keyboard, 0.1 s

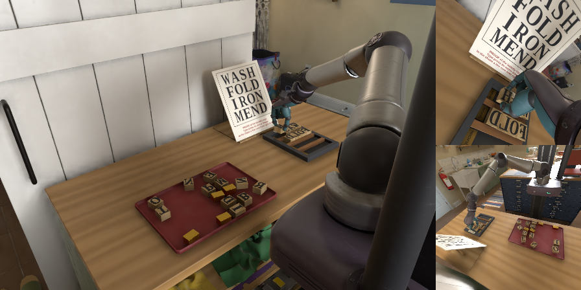R 226 578 1162, 1 100 -3, -59 3 80, 18, tips 15 25 124, 15 70 125, 6 45 63, -10 42 56, -22 41 51. Base. Camera 636, -2 49 87, 100 3 0

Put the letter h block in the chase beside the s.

> f3 k1 l1 x15
